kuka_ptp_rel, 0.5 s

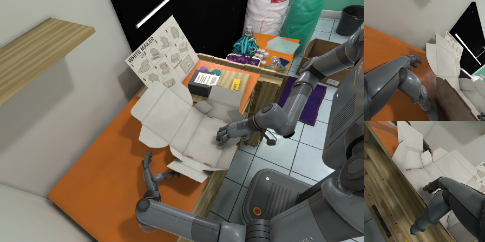R joints 20 32 -75 122 -13 -74 65, 386 47 880, 11 4 -99, 91 40 12, 96, tips 17 -13 122, 29 102 125, 6 107 125, -18 107 121. L joints 18 34 4 66 106 -71 -8, 596 272 910, -13 -94 -33, -99 14 -1, 96, tips 17 31 110, 31 -124 111, 6 -124 113, -20 -125 109. Torso joints 722. Camera 290 452 1641, 38 -44 -81, -86 -48 -14

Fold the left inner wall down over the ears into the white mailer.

R: PTP_REL {A1 -1.09, A2 0.46, A3 -0.45, A4 -2.16, A5 -2.01, A6 3.32, A7 1.38}
R: SET_index({index_x 0.4, index_y 1.0, index_z -0.3})
L: PTP_REL {A1 -0.32, A2 -0.58, A3 -2.59, A4 2.00, A5 0.12, A6 3.10, A7 1.02}
